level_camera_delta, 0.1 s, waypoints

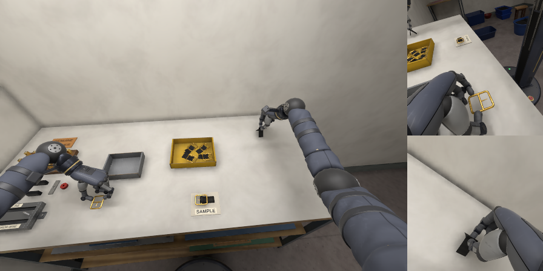R 300 558 595, -11 99 -3, -12 2 99, 0, tips 16 40 122, 16 55 123, 7 45 63, -10 43 56, -22 41 51. L -378 576 229, 4 91 -42, -100 -1 -10, 21, tips 17 -21 107, 17 -70 108, 7 -44 66, -10 -42 59, -21 -41 53. Base. Head 0 46. Camera 617, 0 72 69, 100 0 0

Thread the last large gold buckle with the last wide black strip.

R490460490504488500501t500504499i500497499m500499500r500499500l501499501 L530460520500483500496t500496498i500504499m500500500r500500500l500500500 B500500500 E500498
